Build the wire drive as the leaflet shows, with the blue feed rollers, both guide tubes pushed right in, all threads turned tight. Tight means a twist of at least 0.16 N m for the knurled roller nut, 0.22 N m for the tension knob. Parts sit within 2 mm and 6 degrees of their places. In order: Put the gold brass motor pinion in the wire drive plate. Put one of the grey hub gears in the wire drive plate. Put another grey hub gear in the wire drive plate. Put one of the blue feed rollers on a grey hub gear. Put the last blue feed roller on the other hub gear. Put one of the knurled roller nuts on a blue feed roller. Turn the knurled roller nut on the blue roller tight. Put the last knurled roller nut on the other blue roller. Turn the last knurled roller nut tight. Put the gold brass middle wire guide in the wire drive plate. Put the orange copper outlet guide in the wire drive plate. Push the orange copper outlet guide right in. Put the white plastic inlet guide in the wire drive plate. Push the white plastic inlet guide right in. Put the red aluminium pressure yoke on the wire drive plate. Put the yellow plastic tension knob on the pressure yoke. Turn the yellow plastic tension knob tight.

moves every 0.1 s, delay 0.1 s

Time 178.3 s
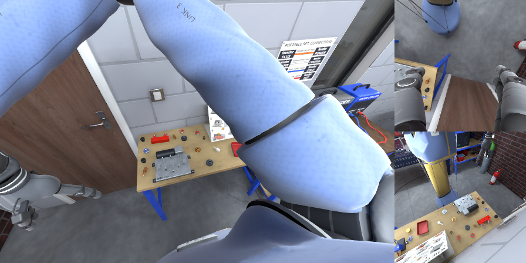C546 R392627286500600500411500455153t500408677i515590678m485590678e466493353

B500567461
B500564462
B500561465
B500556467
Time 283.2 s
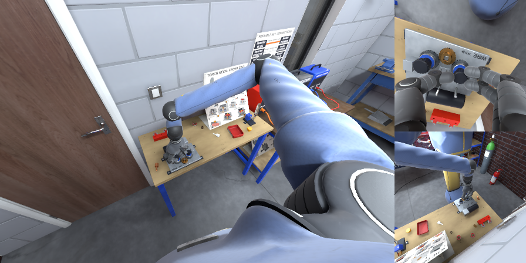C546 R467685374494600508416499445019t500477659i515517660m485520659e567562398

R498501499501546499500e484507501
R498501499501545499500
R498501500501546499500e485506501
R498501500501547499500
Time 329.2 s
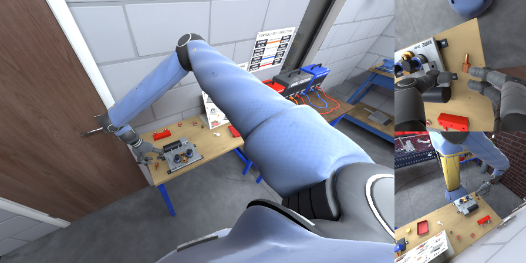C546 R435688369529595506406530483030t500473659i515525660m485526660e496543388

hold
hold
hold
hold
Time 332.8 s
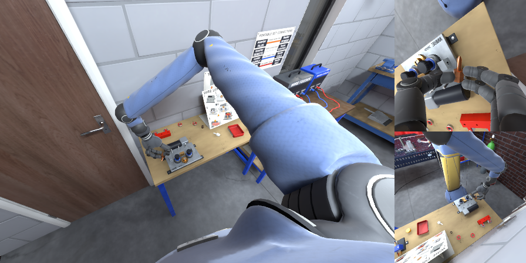C546 R448683378526596501404526510014t500478659i515514661m485514661e511541393

R546488524498525502500
R547490524498525501500t500512493i500490494m500489494
R548493522497525501500e564504505
R549495520497525501500e564504502
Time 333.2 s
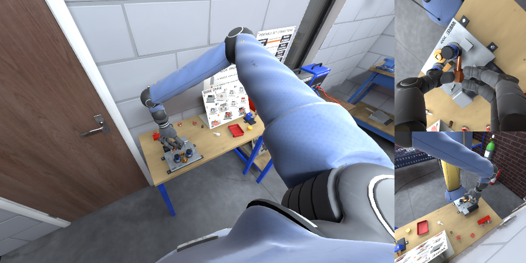C546 R467679389521597489414524544014t500478659i515514661m485514661e539540398

R550497518497524500500t500514492i500489494m500488493e561506499
R551500516497523499500e555509496
R550504514497522498500e552509495
R543507510498519498500t500515491i500488493m500487492
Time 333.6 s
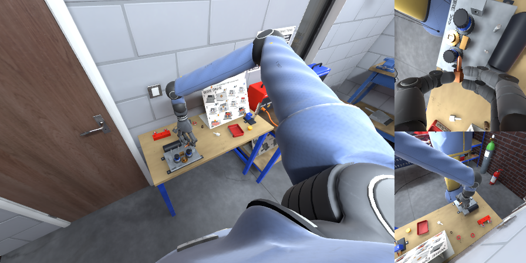C546 R491679397514596477437527573014t500478659i515514661m485514661e571543397

R535512507499515497500
R525518503500511497500
R515519502500507498500
R507517500500504499500
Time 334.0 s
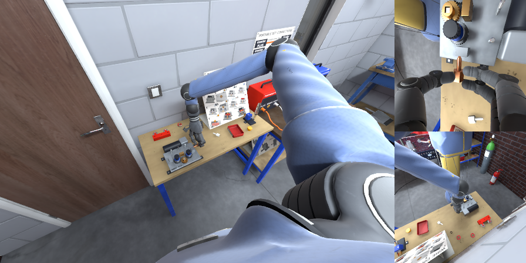C546 R501686400513596474451529582014t500478659i515514661m485514660e580548395

R503512499
R501505499
hold
hold
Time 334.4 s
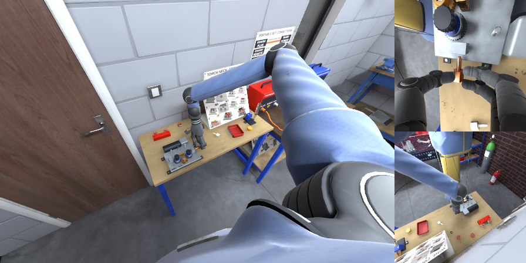C546 R503691400513595473453530583014t500478659i515514661m485514660e581552395

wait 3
R499499498
hold
R499498499
hold
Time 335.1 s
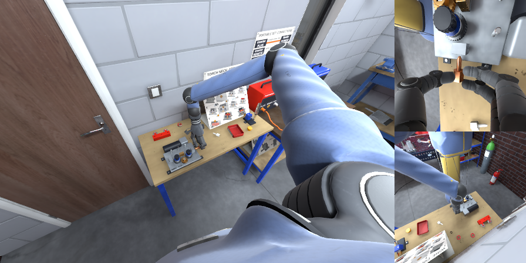C546 R503691400513595473453530583014t500478659i515514661m485514660e580552395

hold
hold
R498498498502500500500t500516491i500487493m500486491
R497498498504500500500
R496498497
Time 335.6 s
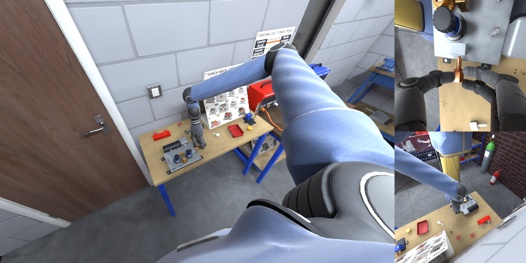C546 R502691400513596475453528584014t500478660i515514661m485514660e581551395

R496498496e496498501
R495498496
R494498496
R493497496
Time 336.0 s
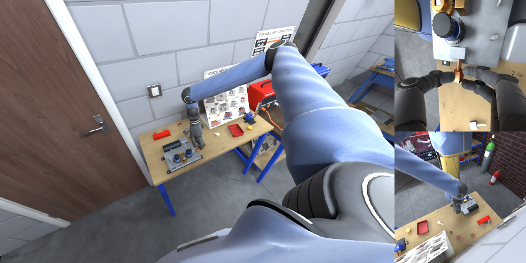C546 R501689399513596476453527584014t500478660i515514661m485514660e579549396

R494499495
R495499496
R496498497
hold
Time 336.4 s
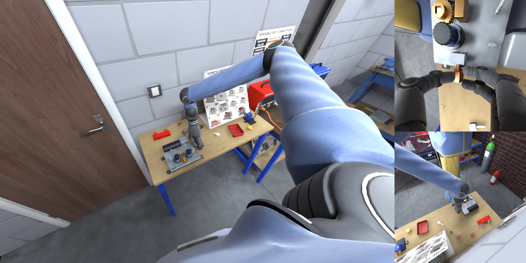C546 R499690398513596476453527584014t500478660i515514661m485514660e578550396

hold
hold
R499499499t500508496i500494497m500493496
Rt500499500i500499500m500499500
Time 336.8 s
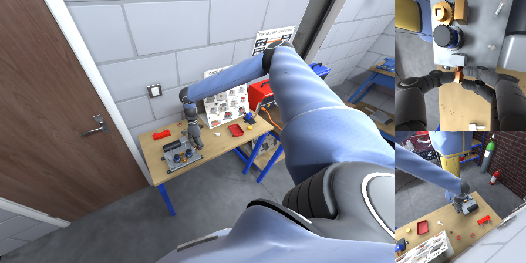C546 R498690398513596476453527584014t500478660i515514661m485514660e577550396

Rt500498500i500502500m500502500
Rt500497500i500503500m500503500
Rt500496500i500505500m500505500
Rt500493500i500510500m500509500
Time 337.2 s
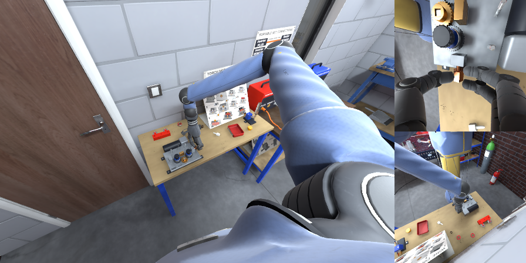C546 R498690398513596476453527584018t500476660i515516661m485516660e577550396

Rt500498500
Rt500500499
Rt500502499
hold
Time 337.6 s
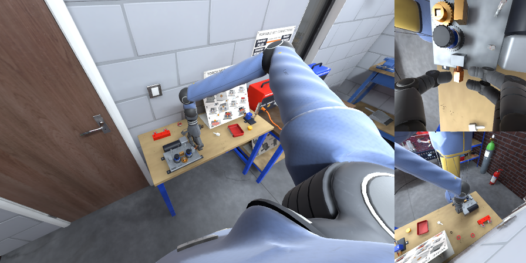C546 R498690398513596476453527584029t500473659i515525661m485524660e577550396

hold
Rt500501500
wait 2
R501498499
hold
R503499500
R507499502
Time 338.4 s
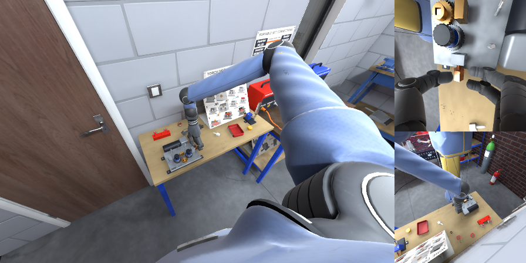C546 R498689398513596476453527584028t500474659i515525661m485524660e578550396

R510499504501501500500
R511498505503501501500
R509499504507500503500
R506499502513500506500
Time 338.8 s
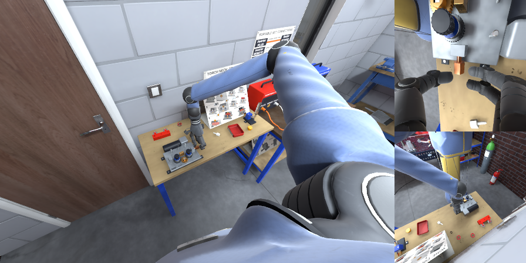C546 R503690400511598481453522586028t500474659i515525661m485524660e584550394

R502499501515500508500e533498491
R500499502514500508500
R497502505510500506500
R494505508
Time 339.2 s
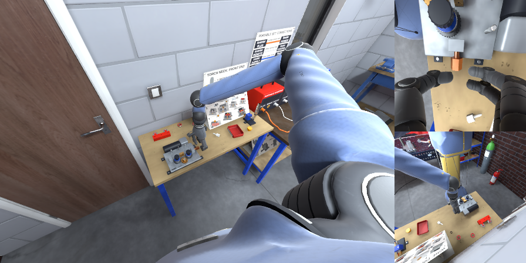C546 R503692402501600498452502588028t500474659i515525661m485524660e593550392

R490503507
R487501500
R487500495
R488499493
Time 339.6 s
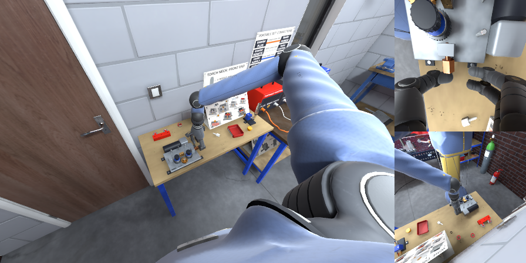C546 R499693404500600500452500588028t500474659i515525661m485524660e592552392

R491498494
hold
hold
R499498498t500499500
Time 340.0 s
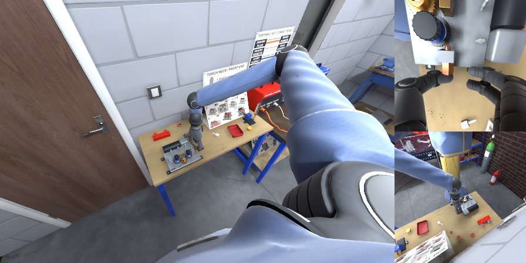C546 R496694403500600500452500587028t500474659i515525661m485524660e589553393

R501497500
R502490500
R503482501t500497500i500502500m500502500e505489498
R507477503500496500500e507483497
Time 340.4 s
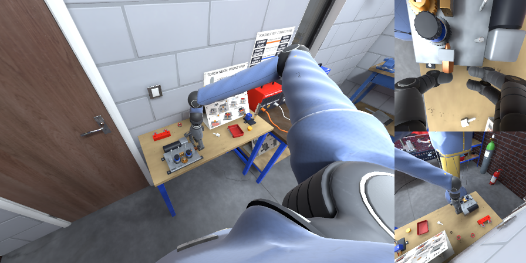C546 R498689404499600500452499588029t500473659i515525661m485525660e592549392

R511477505500490499500e510487496
R514483509500482499500t500500499e511489496
R516494511500476500500t500501500e510493496
R519497515500469500500i500500499
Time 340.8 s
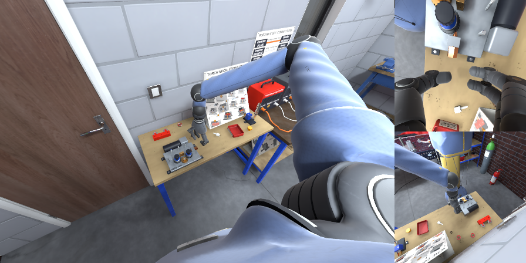C546 R503684407500600500436500577033t500471658i515527661m485526660e595545391

R522498516500464500500
R524498517500462500500
R524498517500461500500e512493494
R523499517500461500500e509490495
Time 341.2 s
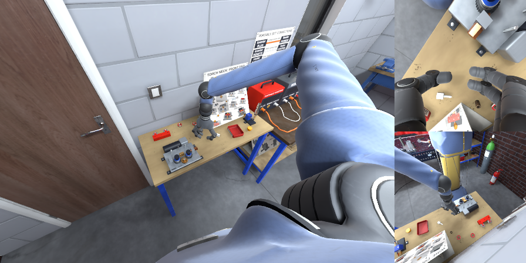C546 R512684415499600500406499534032t500472659i515527660m485526660e602543388

R523499517500461499500
R523498517500461499500
R524500517500461500500e508494496
R524500518501461500500e507493496
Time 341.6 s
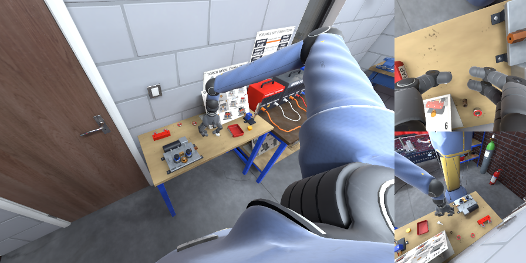C546 R523683424500600500405500469032t500472659i515527660m485526660e606537386

R524500517501461500500e508497496
R522501515500463500500e513510495
R520500515500466500500e517521494
R517504512501472500500e517528494
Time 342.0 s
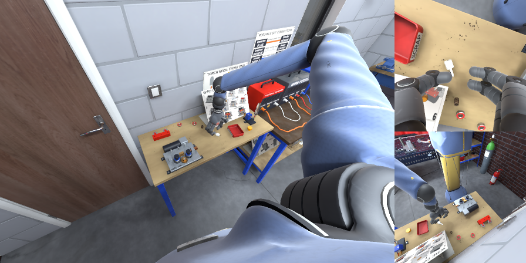C546 R532684430499600500430499428032t500472659i515527660m485526660e610537384

R514507509501478499500e512529496
R508510505501487499500e507524498
R502510501500494500500e502517500
R500505499
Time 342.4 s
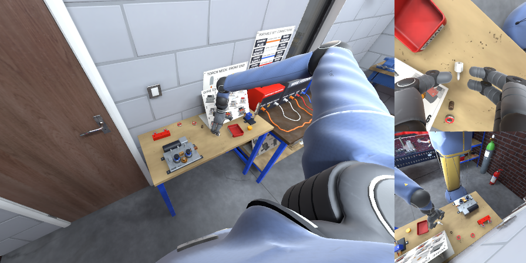C546 R537688434500600500453500412032t500472659i515527660m485526660e616548382

hold
hold
R500498499
hold
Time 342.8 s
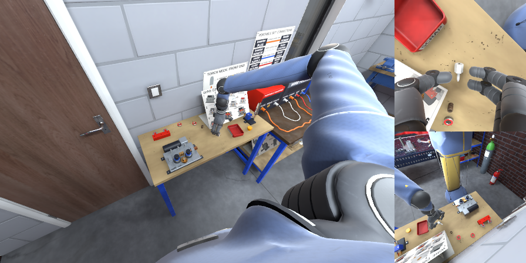C546 R537689434500600500453500412032t500472659i515527660m485526660e616549382

hold
R500505499
R501513499501501500500
R501519498501502500500
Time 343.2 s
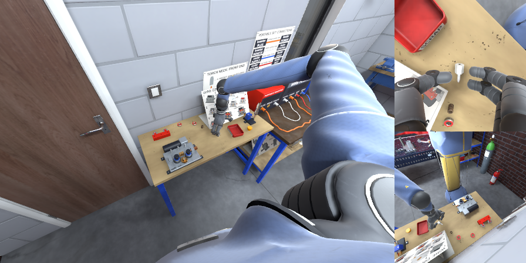C546 R537691434500600500453500412032t500472659i515527660m485526660e616549382

R500520498
R500515499
R500510499500500500500t500504500i500496500m500495500
Rt500505500i500495500
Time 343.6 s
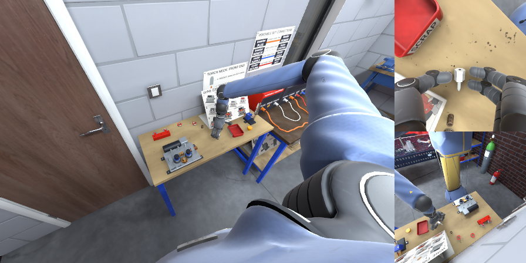C546 R538699434500600500452500412032t500472659i515527660m485526660e614554383

Rm500494500
Rt500503500i500495500m500494499
Rt500502500i500495500m500494500
Rt500503500i500495500m500495500
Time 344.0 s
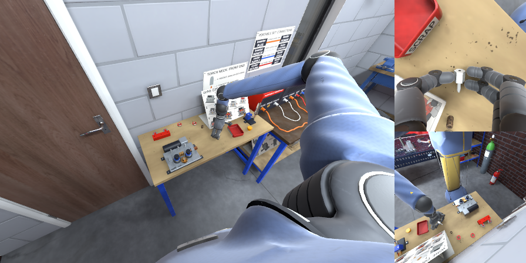C546 R538700434500600500452500412020t500477659i515521660m485519660e614554383

R499499499t500503500i500495500m500495500
Rt500504500i500495500m500499500
Rt500499499i500495500
Rt500503498i500498499m500497498
